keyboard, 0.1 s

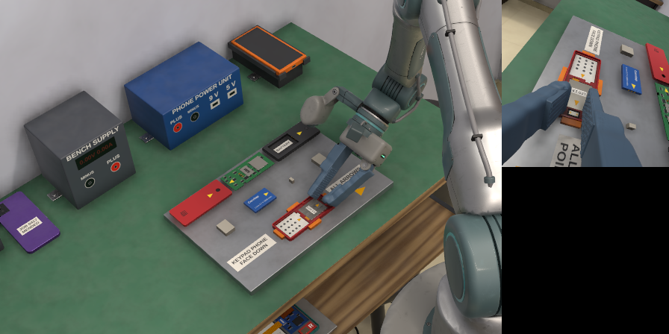R 26 1134 1042, -64 58 -50, -66 -8 74, 19. Camera 1173, -6 71 70, 100 9 0

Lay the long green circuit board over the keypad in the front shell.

> r5 z10
